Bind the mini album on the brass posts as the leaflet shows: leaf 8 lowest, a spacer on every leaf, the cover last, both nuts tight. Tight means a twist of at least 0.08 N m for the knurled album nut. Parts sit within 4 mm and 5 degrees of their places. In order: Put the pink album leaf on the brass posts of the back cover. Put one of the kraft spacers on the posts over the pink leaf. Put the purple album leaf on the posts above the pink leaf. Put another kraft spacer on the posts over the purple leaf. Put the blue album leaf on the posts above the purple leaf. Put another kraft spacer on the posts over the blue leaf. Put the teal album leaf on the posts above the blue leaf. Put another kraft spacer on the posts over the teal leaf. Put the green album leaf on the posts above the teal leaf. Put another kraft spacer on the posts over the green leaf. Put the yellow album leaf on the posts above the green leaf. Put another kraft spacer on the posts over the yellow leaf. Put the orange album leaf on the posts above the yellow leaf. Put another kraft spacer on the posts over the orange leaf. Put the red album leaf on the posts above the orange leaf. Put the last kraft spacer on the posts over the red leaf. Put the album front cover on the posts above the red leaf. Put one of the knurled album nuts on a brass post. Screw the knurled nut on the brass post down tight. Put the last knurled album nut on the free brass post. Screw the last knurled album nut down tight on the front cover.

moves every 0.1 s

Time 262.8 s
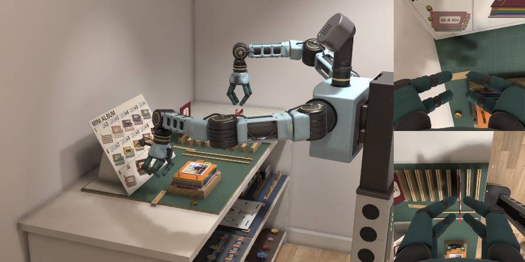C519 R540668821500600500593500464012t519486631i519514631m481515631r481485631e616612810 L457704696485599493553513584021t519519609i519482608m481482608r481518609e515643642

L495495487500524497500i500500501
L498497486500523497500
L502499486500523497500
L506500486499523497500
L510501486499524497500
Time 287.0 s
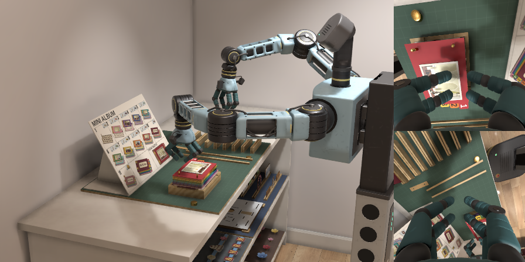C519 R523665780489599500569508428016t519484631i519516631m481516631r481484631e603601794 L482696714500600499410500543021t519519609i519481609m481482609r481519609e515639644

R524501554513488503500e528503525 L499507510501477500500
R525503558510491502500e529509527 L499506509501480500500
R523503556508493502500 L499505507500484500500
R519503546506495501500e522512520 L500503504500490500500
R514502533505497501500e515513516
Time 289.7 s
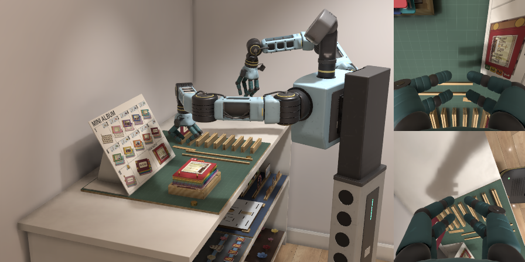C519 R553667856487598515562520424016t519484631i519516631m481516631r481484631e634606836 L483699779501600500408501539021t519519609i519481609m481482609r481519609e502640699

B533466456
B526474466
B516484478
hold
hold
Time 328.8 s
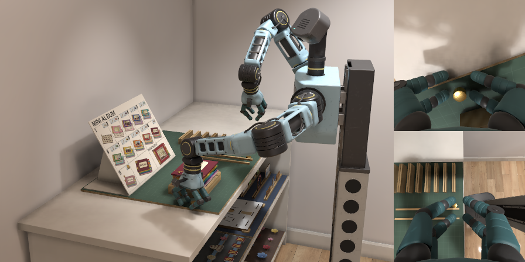C519 R553671779517588545593500464011t519487630i519514631m481514631r481486631e575582812 L488722671494600494426500568032t519524609i519476609m481476609r481524609e548644629

hold
hold
L501500501
hold
Lr500501500
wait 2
Lt500497500i500504500m500503501r500497501
Lt500495500i500505500m500505500r500495500
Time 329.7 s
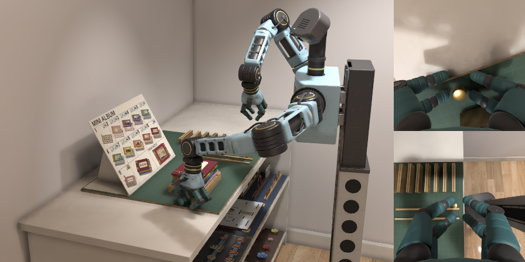C519 R553670779517588545593500464011t519487630i519514631m481514631r481486631e575582812 L488722671494600493426500568029t519523609i519478609m481477609r481523609e548644629

Lt500495500i500505500
Lt500495500i500505500m500505500r500495500
Lt500495500i500505500m500505500r500495500
Lt500496500m500505500r500495500
Lt500499499i500502499m500501499r500499499
Lt500498498i500505497m500505497r500495497
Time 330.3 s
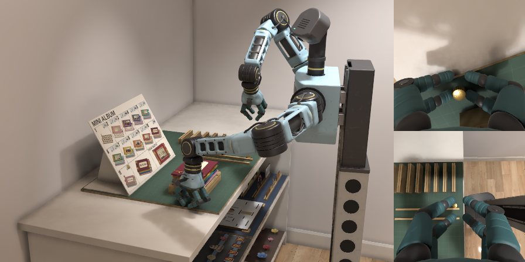C519 R553671779517588545593500464011t519487630i519514631m481514631r481486631e575582812 L488722671494600493426500568014t519515609i519485609m481482609r481517609e548644629

L501500500t500496496i500508494m500509494r500491494
Lt500495496i500508494m500510494r500490494
Li500505496m500509494
Lt500499500i500501500m500507496r500493496
Lt500503504i500493506m500502501r500498501
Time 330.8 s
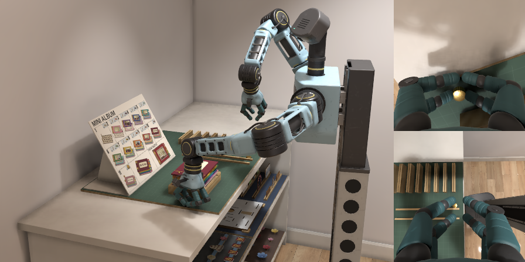C519 R553671779517588545593500464011t519487630i519514631m481514631r481486631e575582812 L488722671494600493426500568002t519511606i519492604m481484608r481516608e548644629

hold
Lm500503501
Lr500497500
L501497501t500501500m500504500r500496500
L501491501
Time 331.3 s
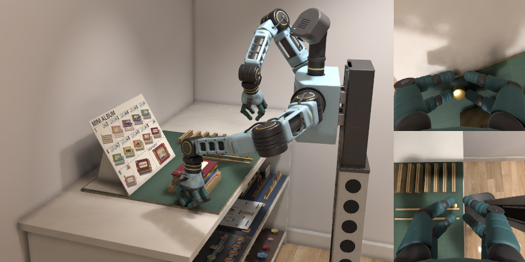C519 R553671779517588545593500464011t519487630i519514631m481514631r481486631e575582812 L488721671494600493426500568012t519514609i519486609m481483611r481517611e548644629

L501483501499499500500m500505499r500495499
L501473501500498500500r500495498
L496466510500495500500m500506497r500494497
L489460523500491500500r500494496
L481458536500488500500m500507496
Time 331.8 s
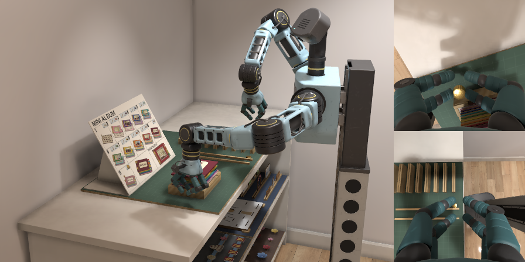C519 R553670779517588545593500464011t519487630i519514631m481514631r481486631e575582812 L486709675494600493422500562013t519515609i519486609m481483611r481517611e548642629

L477458545500485499500m500507495r500493495
L476461546500485499500
L477463545500486500500m500507495r500493495e464489535
L483476535500488501500m500508494e474492531
L490492522499492501500r500492495e483496520
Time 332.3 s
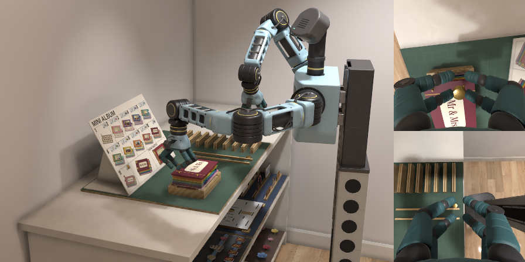C519 R553671779517588545593500464011t519487630i519514631m481514631r481486631e575582812 L476695693496600492411500545013t519515609i519486609m481484610r481516610e533638642

L496504511500495501500m500508494e492501510
Lm500508494r500492494
hold
L501500500500500500500m500509494r500491494
Lr500491494
Lm500509494
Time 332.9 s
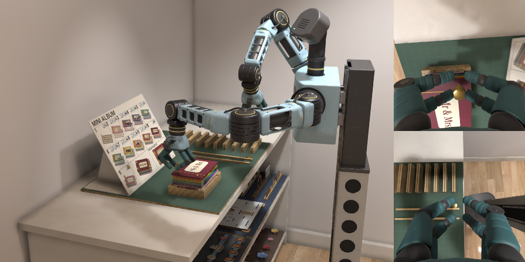C519 R553671779517588545593500464011t519487630i519514631m481514631r481486631e575582812 L475696694496600492410500543013t519515609i519486609m481484610r481516610e532639645

Lm500510493r500490493
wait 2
L502500501r500490493
L502502502m500511493
L502504502r500489493
L502505502
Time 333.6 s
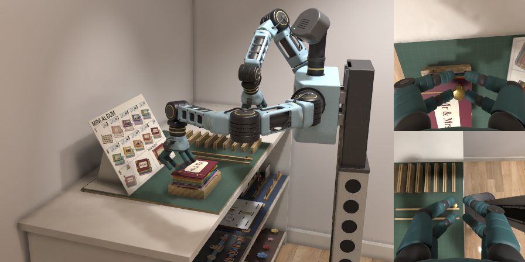C519 R553671779517588545593500464011t519487630i519514631m481514631r481486631e575582812 L475697694496600492410500543013t519515609i519486609m481484610r481516609e531639645

L502506502m500511492
L502505502
L502505502m500512492
L502504501r500488492
L502504501m500512492
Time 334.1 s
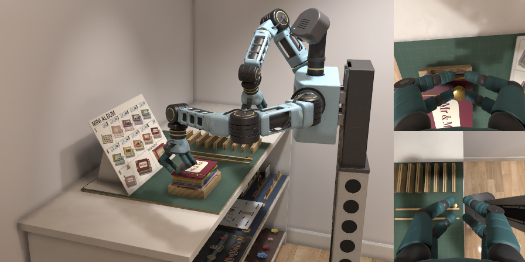C519 R553671779517588545593500464011t519487630i519514631m481514631r481486631e575582812 L476700695496600492410500543013t519515609i519486609m481484610r481516609e531640645

L502503500
L501503501
L501502501m500513491r500487492
L501502501
L502501501
hold
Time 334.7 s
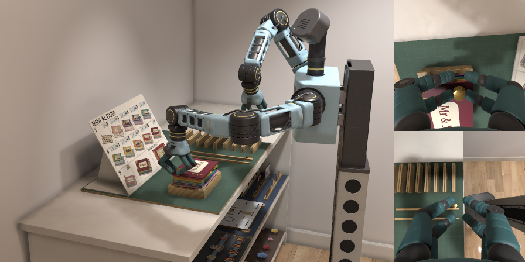C519 R553671779517588545593500464011t519487630i519514631m481514631r481486631e575582812 L476701695496600492410500543013t519515609i519486609m481484609r481516609e531640645

Lm500513491r500486491
Lm500514491
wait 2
L501499501
L500497501r500485491
hold
L500497500m500515491
L501498499m500515490r500485490
hold
L503499500m500516489r500485489
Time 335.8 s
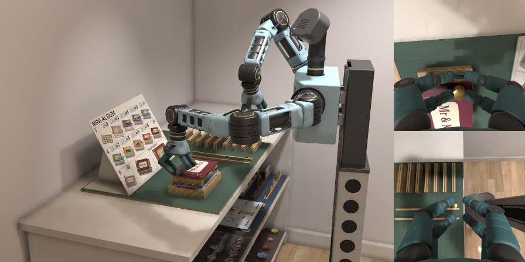C519 R553671779517588545593500464011t519487630i519514631m481514631r481486631e575582812 L476701694496600491410500543013t519515609i519486609m481484610r481516610e531640645

hold
L503499501
L503499502r500484488
L502499503
hold
L501499502m500516488
L500500502r500484487
L500500501
L501500501
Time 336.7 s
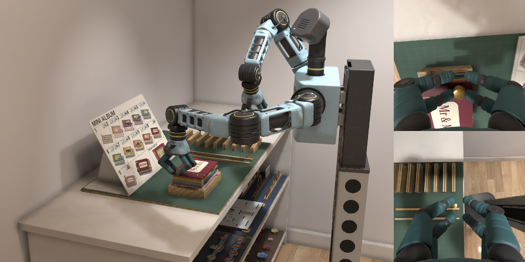C519 R553670779517588545593500464011t519487630i519514631m481514631r481486631e575582812 L476701695496600492410500543013t519515609i519486609m481484610r481516610e531640645

L502500500m500517487r500484487
L502501500
Lr500483486
L502501501m500517487
hold
Lr500483486
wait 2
L501499501m500517487r500482486
L500498501m500517486r500482485
L499497501
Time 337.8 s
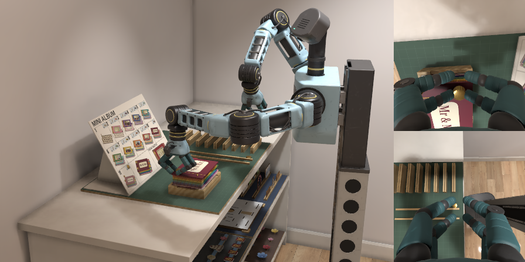C519 R553671779517588545593500464011t519487630i519514631m481514631r481486631e575582812 L476701695497600492410500543013t519515609i519486609m481485610r481516610e531640645

L500498500m500518486
L501498499
L502498498
L503498499
L505499500m500518485
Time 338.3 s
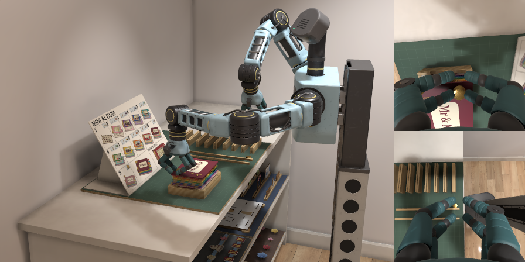C519 R553671779517588545593500464011t519487630i519514631m481514631r481486631e575582812 L476701694496600491410500543013t519515609i519486609m481485610r481516610e532640645

L505499502r500481484
L504499503
L502499504
L501499504m500518485
L500499503
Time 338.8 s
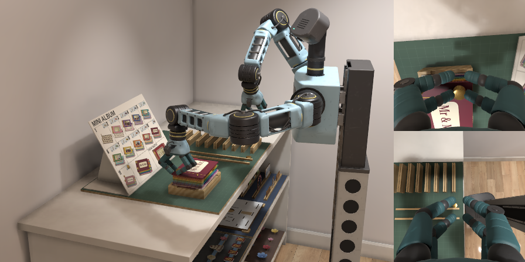C519 R553671779517588545593500464011t519487630i519514631m481514631r481486631e575582812 L476701695496600491409500542013t519515609i519486609m481485609r481516610e531640645

L499499502
L499500501r500481483
L501500501
L502500500r500480483
L502501500m500519485
hold
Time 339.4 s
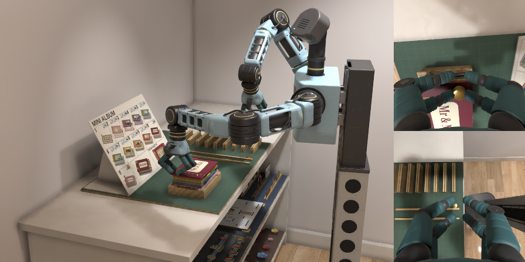C519 R553671779517588545593500464011t519487630i519514631m481514631r481486631e575582812 L476701695496600492410500543013t519515609i519486609m481485609r481515609e531640645

Lm500519484
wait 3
L502499501
L502498501r500479482
L502496501
L502495501
Lm500520484
hold
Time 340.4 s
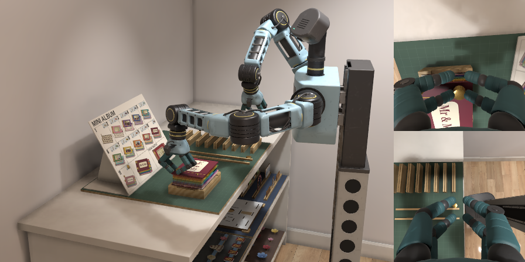C519 R553671779517588545593500464011t519487630i519514631m481514631r481486631e575582812 L476700695496600491410500543013t519515609i519486609m481485609r481515609e531640645

hold
hold
L501500500
L501501500m500520483
Lr500478481
hold
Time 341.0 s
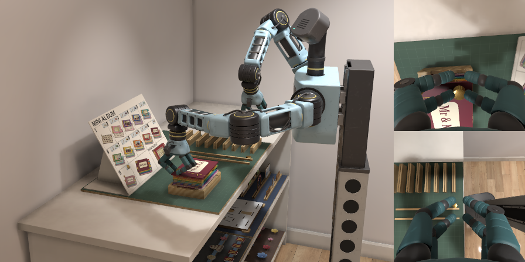C519 R553671779517588545593500464011t519487630i519514631m481514631r481486631e575582812 L476701695496600492409500543013t519515609i519486609m481485609r481515609e531640645

L502499501
hold
Lm500521483
hold
Lm500521482
L501499502500507500500
L499499503500520501500
L497499505500537501500r500478480
L496499507500552501500
L496499509500561500500
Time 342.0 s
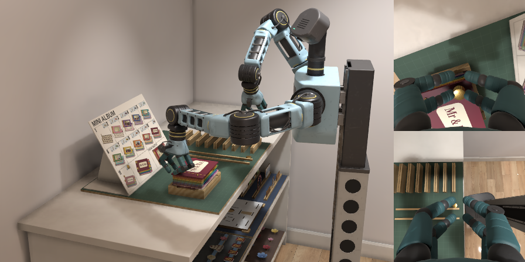C519 R553671779517588545593500464011t519487630i519514631m481514631r481486631e575582812 L474701696493600493430500571013t519515609i519486609m481485609r481515609e531641645

L497499510500566500500r500477480e500499500
L499499511500568500500e500498500
L501499512500568501500m500521481e500499500
L503500511501568501500e501499498
Re501500498 L505500511501568500500m500522481
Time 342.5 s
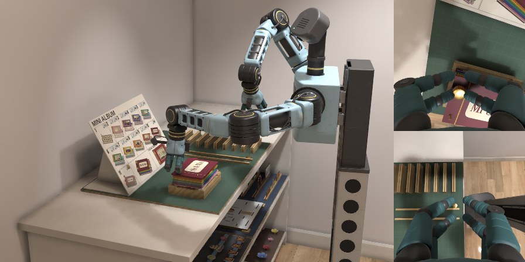C519 R553671779517588545593500464011t519487630i519514631m481514631r481486631e575582812 L473701700491600501520500598013t519515609i519486609m481485609r481515609e532640645

L507500510501568500500
L509500509500568500500r500477479
L511500507501568500500
L512500505501568500500
L512500503501568500500m500522480
